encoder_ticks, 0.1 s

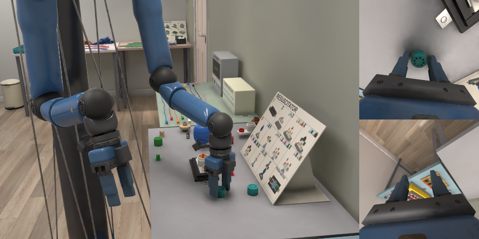R joints 15 -12 122 0 -89 -26, 416 -305 179, 33 -9 -94, -17 97 -15, 52. L joints -19 10 71 0 -82 6, 466 80 22, 0 0 -100, 23 97 0, 47. Torso joints 816. Base. Camera 963 -831 623, -55 77 -33, 82 57 -3
2219,1906,3433,2049,1035,1750,52,1827,2165,2857,2046,1120,2115,47,816,0,0,2048

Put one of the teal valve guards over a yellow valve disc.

2219,1906,3434,2049,1035,1750,52,1827,2166,2848,2046,1128,2115,47,816,0,0,2048
